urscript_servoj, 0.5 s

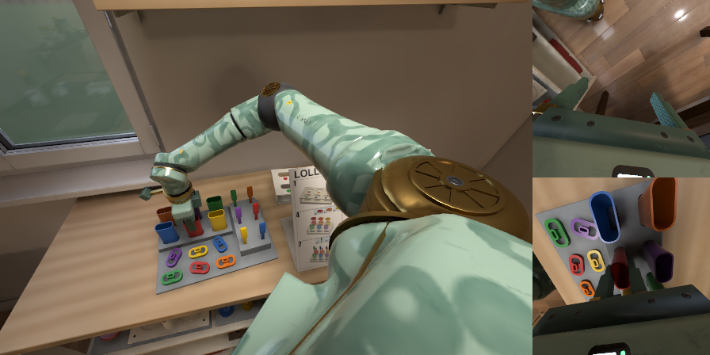R joints 93 38 -118 86 -109 71 -25, 504 -243 883, 0 0 -100, 80 -60 0, 24. L joints 10 71 -38 105 83 -78 51, 323 430 799, 0 0 -100, 0 100 0, 110. Torso joints 374. Base. Head -54 43. Camera 102 -67 1416, 43 -60 -68, -81 -58 0
servoj([1.6313, 0.6587, -2.0610, 1.5013, -1.9029, 1.2442, -0.4282]) # right
rq_move(199) # right
servoj([0.1723, 1.2417, -0.6565, 1.8355, 1.4434, -1.3557, 0.8847]) # left
rq_move(0) # left
set_torso([0.374])
set_base([0.000, 0.000, 0.0000])
set_head([-0.9464, 0.7457])

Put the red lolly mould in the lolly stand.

servoj([1.6508, 0.6663, -2.0601, 1.5167, -1.9002, 1.2609, -0.4320]) # right
rq_move(255) # right
set_base([0.000, 0.000, 0.0004])
set_head([-0.9452, 0.7460])
